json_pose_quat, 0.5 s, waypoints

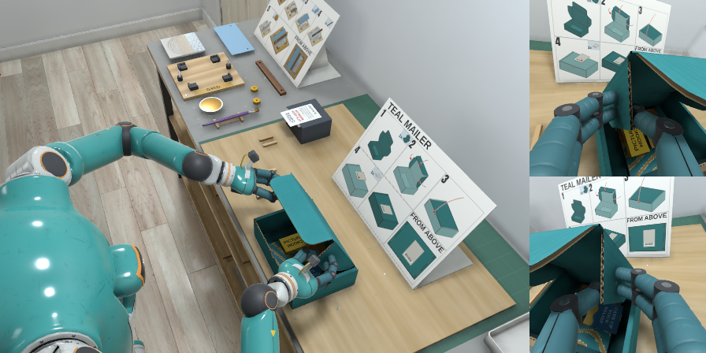R 574 -112 172, 85 35 -41, 29 -94 -20, 0, tips 0 -9 145, 12 5 145, -12 6 145. L 577 112 175, 85 -34 -41, -29 -94 18, 0, tips 0 8 145, 12 -6 145, -12 -6 145. Base. Camera 211 -592 1091, 27 62 -74, 92 -40 0
{"right": {"position": [0.574, -0.112, 0.172], "rotation": [0.163, -0.836, -0.071, -0.520], "gripper": 0.000, "thumb": [0.000, -0.009, 0.145], "index": [0.012, 0.005, 0.145], "middle": [-0.012, 0.006, 0.145]}, "left": {"position": [0.577, 0.112, 0.175], "rotation": [0.155, 0.836, -0.079, 0.521], "gripper": 0.000, "thumb": [0.000, 0.008, 0.145], "index": [0.012, -0.006, 0.145], "middle": [-0.012, -0.006, 0.145]}, "base": [0.000, 0.000, 0.000]}

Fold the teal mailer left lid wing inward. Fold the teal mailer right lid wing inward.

{"right": {"position": [0.550, -0.113, 0.132], "rotation": [0.151, -0.735, -0.095, -0.655], "thumb": [0.000, 0.020, 0.126], "index": [0.012, -0.014, 0.135], "middle": [-0.012, -0.016, 0.133]}, "left": {"position": [0.551, 0.107, 0.132], "rotation": [0.146, 0.734, -0.111, 0.654], "thumb": [0.000, -0.021, 0.127], "index": [0.012, 0.014, 0.135], "middle": [-0.012, 0.015, 0.135]}}
